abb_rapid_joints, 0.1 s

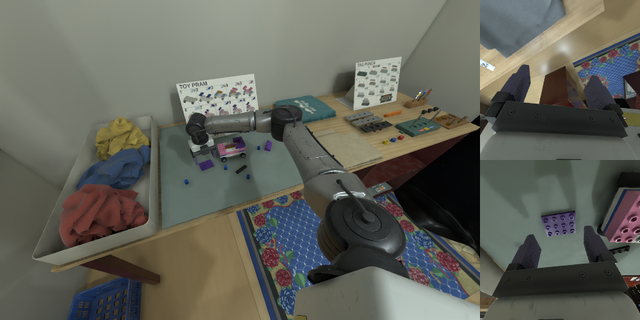R joints 81 67 -88 86 -93 83 57, 529 -492 67, 0 1 -100, -62 -78 0, 75. L joints 2 114 10 116 117 -90 28, 366 446 307, 0 0 -100, 0 -100 0, 94. Torso joints 230. Head -69 47. Camera 189 -74 599, 25 -63 -73, -93 -36 0
T_ROB_R: MoveAbsJ [81.1,67.1,-88.5,85.7,-92.7,83.1,57.4], vmax, fine, tool0;
T_ROB_R: g_MoveTo 75.5;
T_ROB_L: MoveAbsJ [2.1,114.4,10.0,116.2,117.1,-89.6,27.9], vmax, fine, tool0;
T_ROB_L: g_MoveTo 94.0;
Set_torso [229.6];
Set_head [-68.6,47.0];

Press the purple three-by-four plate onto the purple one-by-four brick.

T_ROB_R: MoveAbsJ [78.8,66.2,-89.0,84.5,-93.4,80.4,58.3], vmax, fine, tool0;
T_ROB_L: MoveAbsJ [2.1,114.3,10.1,116.2,117.1,-89.6,27.8], vmax, fine, tool0;
